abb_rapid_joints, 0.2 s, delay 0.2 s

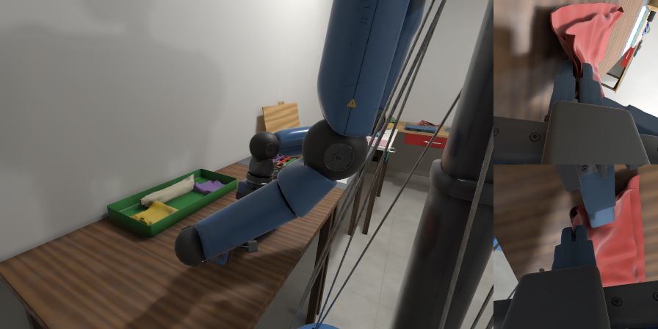R joints -54 2 84 1 -79 -37, 303 102 74, 5 11 -99, 100 1 5, 2. L joints 23 -4 58 59 -85 -38, 335 119 33, 12 -87 -47, 7 -47 88, 8. Torso joints 836. Base. Camera -2 626 456, 50 -80 -32, -84 -54 4
T_ROB_R: MoveAbsJ [-54.2,1.8,83.5,1.3,-78.6,-36.8], vmax, fine, tool0;
T_ROB_R: g_MoveTo 2.2;
T_ROB_L: MoveAbsJ [23.3,-3.8,57.6,58.7,-84.7,-38.5], vmax, fine, tool0;
T_ROB_L: g_MoveTo 7.9;
Set_torso [836.2];
Set_base [0.0,0.0,0.0];

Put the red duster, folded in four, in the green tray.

T_ROB_R: MoveAbsJ [-54.3,1.7,83.5,1.3,-78.5,-36.7], vmax, fine, tool0;
T_ROB_R: g_MoveTo 0.1;
T_ROB_L: MoveAbsJ [23.3,-3.9,57.8,58.7,-84.8,-38.3], vmax, fine, tool0;
T_ROB_L: g_MoveTo 3.0;
Set_base [0.1,0.0,0.0];
